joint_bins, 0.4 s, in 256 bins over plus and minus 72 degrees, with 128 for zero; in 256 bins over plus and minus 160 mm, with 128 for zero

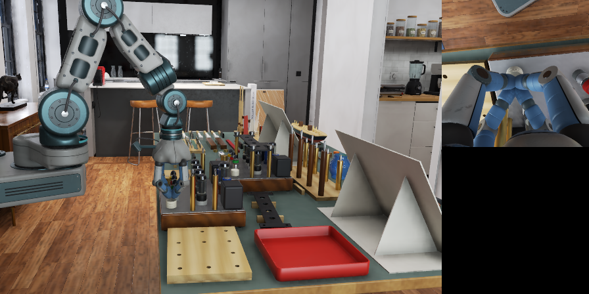R joints 79 -71 14 135 0 30 -24, 366 -202 99, 0 0 -100, 96 28 0, 1, tips 0 -11 153, 10 0 154, 0 10 154, -10 0 154. Torso joints 592. Base. Camera -113 -1197 470, 53 82 -21, 84 -54 2

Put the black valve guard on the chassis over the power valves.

126 131 106 118 128 160 127 138 128 93 134 171 128 137 128 171 137 86 128 137 128 128 128 128
